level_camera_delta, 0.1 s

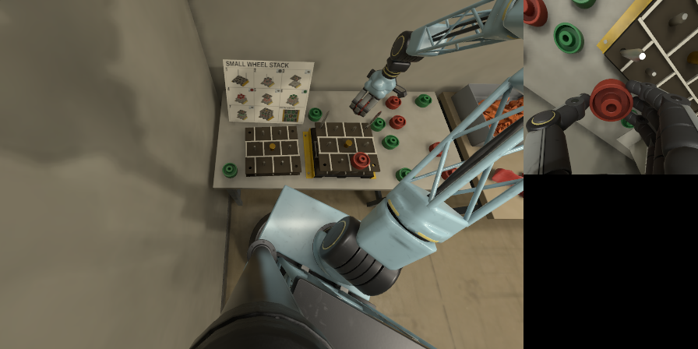R 484 691 587, -1 100 1, -74 1 -67, 68, tips 0 -46 176, 30 33 178, 0 46 178, -30 36 178. Base. Camera 867, 0 95 33, 100 0 0

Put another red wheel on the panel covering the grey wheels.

R470491455499499500485t500523495i500493499m500481497r500489498 B500500500
